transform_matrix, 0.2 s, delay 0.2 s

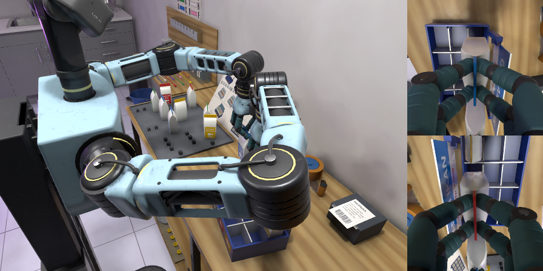R 465 -174 280, 8 -1 -100, -97 22 -8, 0, tips 18 -7 130, 19 6 131, -19 6 130, -19 -6 131. L 494 -36 279, 7 -1 -100, 97 -21 7, 0, tips 19 6 130, 19 -6 130, -19 -6 130, -19 6 130. Base. Camera 63 -622 768, 35 74 -57, 90 -44 -1
right matrix: -0.223 -0.972 0.077 0.465 -0.975 0.222 -0.015 -0.174 -0.003 -0.078 -0.997 0.280; gripper: 0.000; thumb: 0.018 -0.007 0.130; index: 0.019 0.006 0.131; middle: -0.019 0.006 0.130; ring: -0.019 -0.006 0.131
left matrix: 0.211 0.975 0.072 0.494 0.977 -0.211 -0.008 -0.036 0.007 0.072 -0.997 0.279; gripper: 0.000; thumb: 0.019 0.006 0.130; index: 0.019 -0.006 0.130; middle: -0.019 -0.006 0.130; ring: -0.019 0.006 0.130
base: 0.000 0.000 0.000

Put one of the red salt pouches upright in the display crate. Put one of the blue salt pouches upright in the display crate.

right matrix: -0.231 -0.971 0.068 0.475 -0.973 0.231 -0.013 -0.177 -0.003 -0.069 -0.998 0.207; thumb: 0.018 0.015 0.117; index: 0.019 -0.030 0.102; middle: -0.019 -0.027 0.104; ring: -0.019 0.029 0.104
left matrix: 0.220 0.973 0.076 0.505 0.976 -0.219 -0.019 -0.037 -0.001 0.078 -0.997 0.207; thumb: 0.019 -0.014 0.118; index: 0.019 0.027 0.105; middle: -0.019 0.027 0.105; ring: -0.019 -0.027 0.105
